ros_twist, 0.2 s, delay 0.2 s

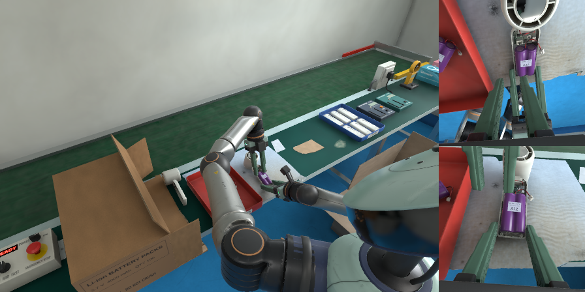R 529 206 15, 61 55 -58, 66 -75 -2, 42. L 535 247 78, -24 -21 -95, 65 -76 1, 24. Camera -219 209 823, 74 20 -64, 24 -97 -2

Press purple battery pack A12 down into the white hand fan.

right_twist: {linear: {x: 0.089, y: 0.077, z: -0.005}, angular: {x: 0.00, y: 0.00, z: 0.00}}
right_gripper: {position: 0.033}
left_twist: {linear: {x: -0.087, y: 0.129, z: 0.107}, angular: {x: 0.00, y: 0.00, z: 0.00}}
left_gripper: {position: 0.046}
